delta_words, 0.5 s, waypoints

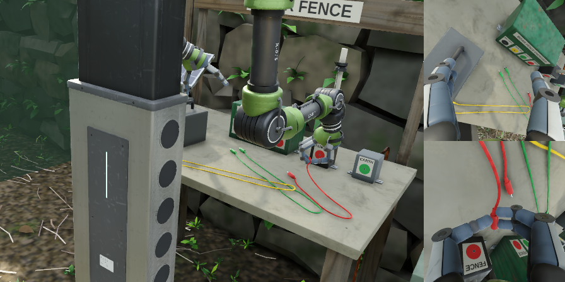R 370 502 1224, -35 91 22, -93 -36 4, 5, tips 0 -11 127, 12 10 130, -12 11 130. L 6 319 1426, 39 84 37, 92 -33 -21, 126, tips 0 75 145, 12 -74 147, -12 -74 147. Base. Camera 552, 3 35 94, 100 -9 0

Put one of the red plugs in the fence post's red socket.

R right 12 up 5 away 21 tipaway 3 cw 18 tipleft 13 close 5t500508496i500493496m500492496 L right 0 B500500500
